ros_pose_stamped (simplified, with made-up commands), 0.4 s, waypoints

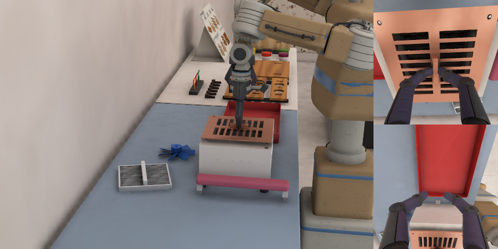R 363 -288 955, 0 0 -100, -100 0 0, 32, tips 0 -25 146, 0 25 147. L 345 -4 928, 0 0 -100, 1 100 0, 5, tips 0 11 145, 0 -11 146. Base. Camera 219 1773 1576, 16 -93 -35, -99 -17 0
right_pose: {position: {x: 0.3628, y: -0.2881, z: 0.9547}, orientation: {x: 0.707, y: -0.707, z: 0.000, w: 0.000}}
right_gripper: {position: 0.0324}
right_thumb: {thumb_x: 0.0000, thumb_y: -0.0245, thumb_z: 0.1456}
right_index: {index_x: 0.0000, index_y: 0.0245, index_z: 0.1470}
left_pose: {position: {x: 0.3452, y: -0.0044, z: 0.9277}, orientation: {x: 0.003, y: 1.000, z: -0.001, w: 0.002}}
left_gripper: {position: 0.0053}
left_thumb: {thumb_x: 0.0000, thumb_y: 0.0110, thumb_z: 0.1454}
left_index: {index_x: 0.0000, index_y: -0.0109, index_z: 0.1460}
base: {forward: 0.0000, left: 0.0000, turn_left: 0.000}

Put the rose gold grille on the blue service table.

right_pose: {position: {x: 0.3596, y: -0.2378, z: 0.9535}, orientation: {x: 0.779, y: -0.627, z: -0.001, w: 0.000}}
right_gripper: {position: 0.0046}
right_thumb: {thumb_x: 0.0000, thumb_y: -0.0084, thumb_z: 0.1416}
right_index: {index_x: 0.0000, index_y: 0.0013, index_z: 0.1393}
left_pose: {position: {x: 0.3374, y: 0.0319, z: 0.9646}, orientation: {x: 0.003, y: 1.000, z: -0.001, w: 0.001}}
left_gripper: {position: 0.0000}
left_thumb: {thumb_x: 0.0000, thumb_y: -0.0140, thumb_z: 0.1314}
left_index: {index_x: 0.0000, index_y: 0.0240, index_z: 0.1231}
base: {forward: 0.0002, left: -0.0001, turn_left: 0.000}
